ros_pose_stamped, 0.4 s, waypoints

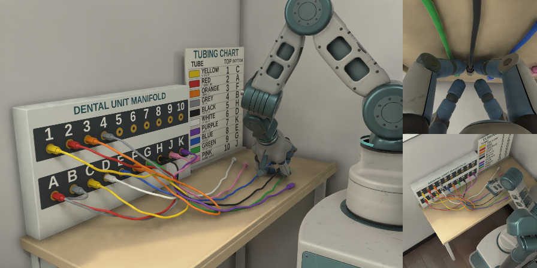R 423 -318 846, 12 -70 -71, 79 -37 49, 26, tips 0 -22 157, 21 0 157, 0 23 157, -23 0 157. Camera -70 745 1212, 58 -79 -23, -81 -59 -1
pose: {position: {x: 0.4234, y: -0.3184, z: 0.8460}, orientation: {x: 0.820, y: 0.426, z: -0.118, w: 0.363}}
gripper: {position: 0.0258}
thumb: {thumb_x: 0.0000, thumb_y: -0.0218, thumb_z: 0.1568}
index: {index_x: 0.0213, index_y: 0.0000, index_z: 0.1569}
middle: {middle_x: 0.0000, middle_y: 0.0230, middle_z: 0.1574}
ring: {ring_x: -0.0235, ring_y: 0.0000, ring_z: 0.1573}

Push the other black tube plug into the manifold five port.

pose: {position: {x: 0.4199, y: -0.3191, z: 0.8482}, orientation: {x: 0.820, y: 0.427, z: -0.118, w: 0.362}}
gripper: {position: 0.0354}
thumb: {thumb_x: 0.0000, thumb_y: -0.0288, thumb_z: 0.1578}
index: {index_x: 0.0286, index_y: 0.0000, index_z: 0.1580}
middle: {middle_x: 0.0000, middle_y: 0.0251, middle_z: 0.1577}
ring: {ring_x: -0.0259, ring_y: 0.0000, ring_z: 0.1576}
